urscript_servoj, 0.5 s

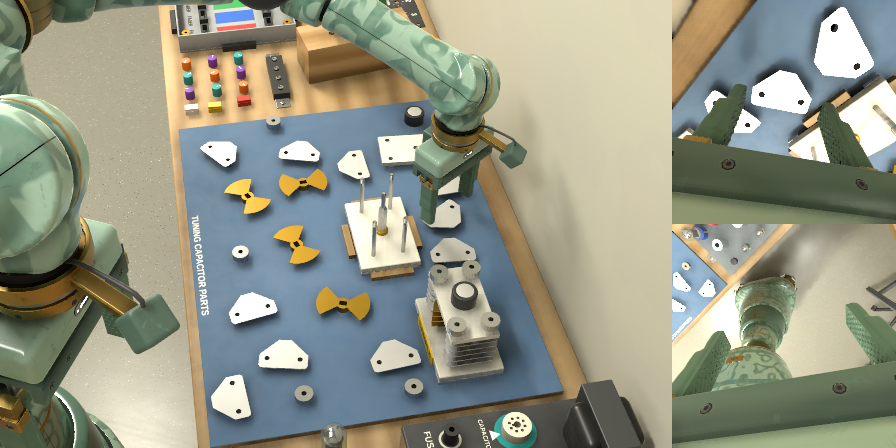R joints 137 47 -102 106 -101 127 -165, 385 -221 1308, -1 0 -100, 0 -100 0, 110. L joints 74 48 -89 60 111 -86 7, 534 425 912, -1 0 -100, -50 -87 1, 69. Torso joints 409. Base. Camera 663 -512 1864, -20 65 -73, 95 30 0
servoj([2.3873, 0.8133, -1.7762, 1.8446, -1.7669, 2.2086, -2.8872]) # right
rq_move(0) # right
servoj([1.2991, 0.8390, -1.5510, 1.0388, 1.9309, -1.4952, 0.1227]) # left
rq_move(95) # left
set_torso([0.409])
set_base([0.000, 0.000, 0.0000])

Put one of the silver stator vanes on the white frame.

servoj([1.2614, 0.8147, -1.5440, 0.9897, 1.9110, -1.4534, 0.0824]) # left
